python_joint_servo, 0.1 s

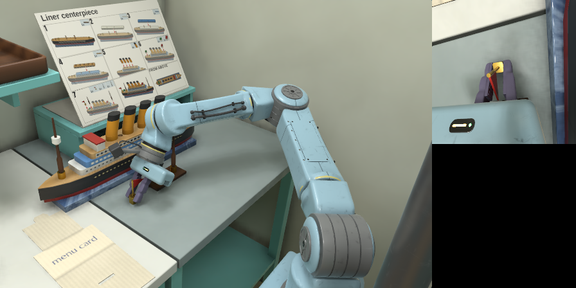R joints 51 75 95 115 140 -65 -12, 510 109 19, 2 59 -81, 100 -3 0, 15. Torso joints 334. Camera -53 577 571, 50 -71 -49, -79 -61 6
arm.servo_j([0.894, 1.304, 1.661, 2.015, 2.451, -1.140, -0.203])
arm.gripper.move(0.015)
torso.move(0.334)

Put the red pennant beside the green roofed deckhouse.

arm.servo_j([0.894, 1.304, 1.661, 2.015, 2.450, -1.140, -0.202])
arm.gripper.move(0.000)
torso.move(0.338)
